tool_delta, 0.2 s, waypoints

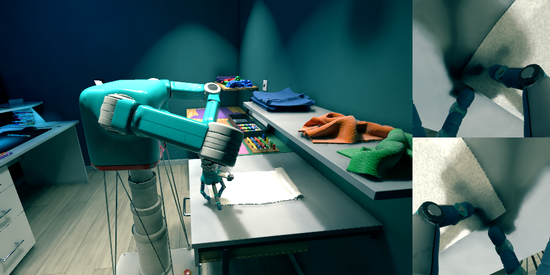R 13 520 753, 9 100 1, -97 9 -21, 26, tips 0 -20 123, 96 0 108, 0 20 124, -96 0 108. L 11 521 966, 8 100 -1, 98 -8 -17, 26, tips 0 20 123, 96 0 108, 0 -20 123, -93 0 111. Base. Camera 1298, -1 33 94, 100 3 0

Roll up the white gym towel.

R499501502499500501499t500500500i500500500m500500500r501500501 L499498501500500500499t500500500i500500500m500500500r497500497 B500500500
